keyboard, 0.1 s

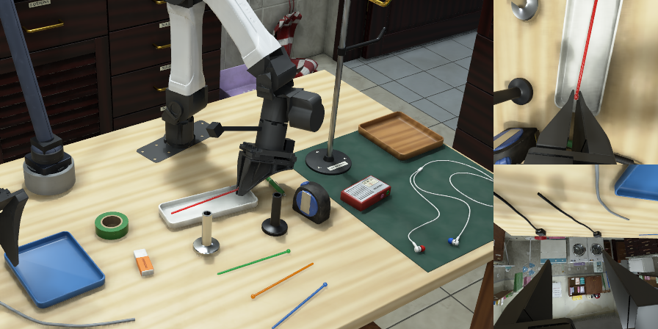R -347 834 960, 61 62 -50, 56 11 82, 75. L 31 929 1336, -14 90 -40, -40 32 86, 6. Camera 956, 3 55 84, 100 -5 0

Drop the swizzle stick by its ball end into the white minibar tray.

L> a1 f1 s1 x6
